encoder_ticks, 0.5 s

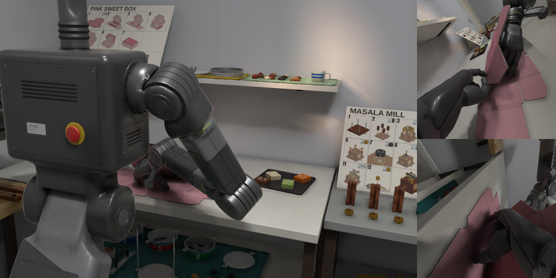R joints 27 23 -62 110 18 -52 -32, 398 43 14, 63 0 -77, 1 100 1, 63, tips 14 -6 124, 15 100 125, 6 44 74, -10 40 66, -21 39 59. L joints 39 48 -47 86 105 -60 -61, 460 186 55, 1 -27 -96, -27 93 -26, 0, tips 32 -78 94, 29 -111 121, 5 -40 64, -10 -37 59, -22 -38 54. Torso joints 372. Base. Camera -773 -611 536, 90 35 -26, 37 -93 2
2352,2307,1339,3304,2249,1460,1684,63,14,-6,124,15,100,125,6,44,74,-10,40,66,-21,39,59,2497,2593,1510,3026,3241,1371,1359,0,32,-78,94,29,-111,121,5,-40,64,-10,-37,59,-22,-38,54,372,0,0,2048

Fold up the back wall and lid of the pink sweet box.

2348,2309,1335,3291,2258,1475,1682,48,27,8,126,18,94,126,6,44,74,-10,40,65,-21,39,59,2588,2458,1554,2742,3323,1251,1205,0,32,-78,94,27,-109,122,5,-40,64,-10,-37,60,-22,-38,54,371,0,0,2048
